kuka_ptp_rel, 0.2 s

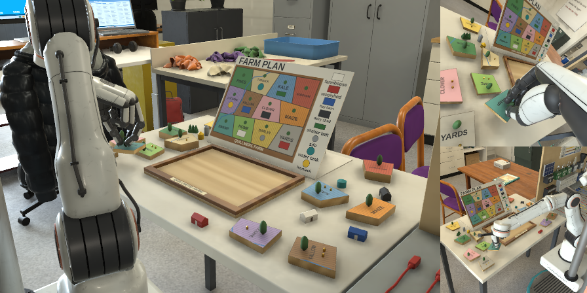R joints -74 18 91 -72 105 81, 346 459 882, 6 -6 -100, 84 -54 8, 2, tips 21 53 177, 34 76 179, 9 78 178, -14 58 84, -30 57 76. Torso joints 315. Base. Camera -162 -589 1284, 59 72 -35, 77 -64 -1

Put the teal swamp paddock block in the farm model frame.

PTP_REL {A1 0.73, A2 -6.29, A3 6.95, A4 2.10, A5 -10.76, A6 -3.07}
GRIP(0.0)
SET_thumb({thumb_x 1.0, thumb_y 1.8, thumb_z -1.0})
SET_ring({ring_x -0.9, ring_y 0.7, ring_z -2.3})
SET_little({little_x -0.1, little_y 0.8, little_z -1.9})
